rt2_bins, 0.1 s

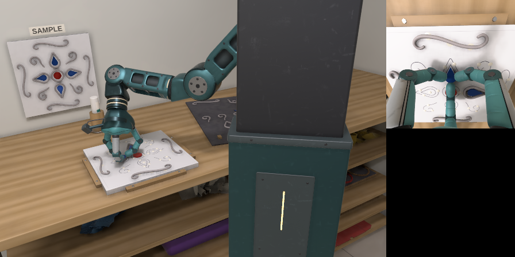R 63 472 23, 0 0 -100, 98 18 0, 17, tips 0 -17 136, 15 9 137, -13 8 137. Base. Camera -808 30 538, 89 22 -41, 22 -97 -4

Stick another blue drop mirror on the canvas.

0 128 128 128 128 128 128 252 128 128 128 128 128 128 128 128 128 128 128 128
